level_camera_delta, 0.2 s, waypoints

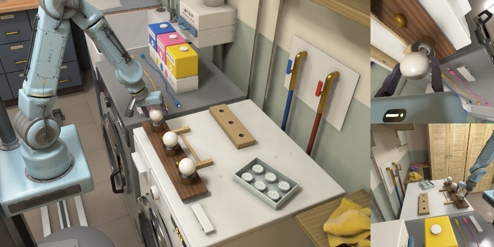R -140 784 1069, 28 96 4, -95 27 16, 62. Base. Camera 883, 0 61 79, 100 0 0

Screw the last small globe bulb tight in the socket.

R501499488489459505500 B500500500
